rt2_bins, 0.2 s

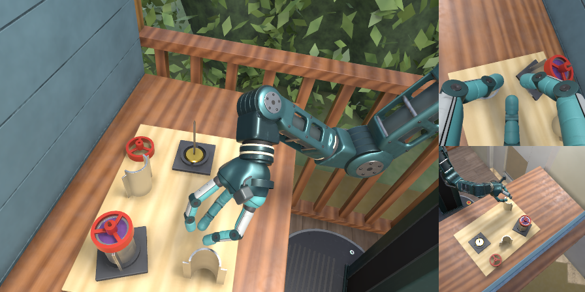R 457 322 203, 39 63 -67, 85 -52 0, 26, tips 0 -21 152, 18 10 152, -19 11 152. Base. Camera 371 549 711, 19 -63 -75, -93 -36 6

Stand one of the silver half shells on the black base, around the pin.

0 128 128 126 128 128 128 211 128 128 128 128 128 128 128 128 128 128 128 128
